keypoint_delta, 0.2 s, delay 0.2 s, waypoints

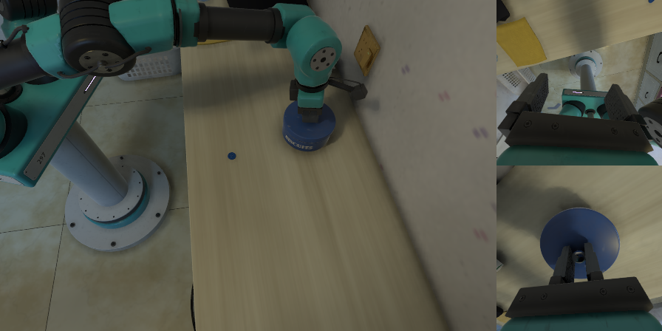R 160 548 453, 16 99 -3, -19 0 -98, 20. L -145 321 630, 0 100 0, -29 0 -96, 94. Camera 625, 1 87 49, 100 -1 0

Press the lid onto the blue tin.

R500512500497500481504500520 L500500500
